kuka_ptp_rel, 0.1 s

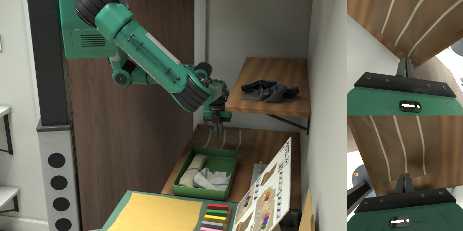R joints 46 18 -84 82 46 -66 1, 531 2 873, 12 15 -98, 92 -39 5, 4. L joints 11 13 -27 95 2 -90 -55, 542 201 894, 23 17 -96, -96 -13 -25, 4. Torso joints 883. Base. Camera 113 -1744 1629, 12 93 -35, 99 -13 -1

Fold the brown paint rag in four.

R: PTP_REL {A1 0.08, A2 0.14, A3 0.05, A4 0.22, A5 0.23, A6 -0.10, A7 -0.24}
R: GRIP(7.1)
L: PTP_REL {A1 0.48, A2 -0.08, A3 -0.21, A4 -0.20, A5 0.17, A6 -0.48, A7 -0.52}
L: GRIP(6.9)
